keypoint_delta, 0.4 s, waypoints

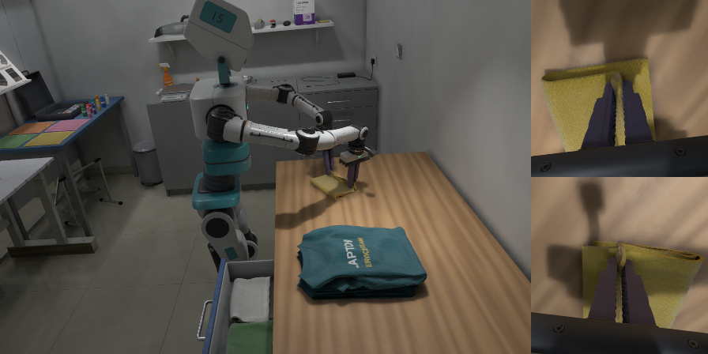R 300 860 1598, -8 99 11, -87 -2 -49, 7. L 224 860 1737, 6 99 -12, 87 1 50, 10. Base. Camera 1697, -4 44 90, 100 9 0

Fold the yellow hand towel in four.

R502502502495499496503499501 L502502501495501497503501502
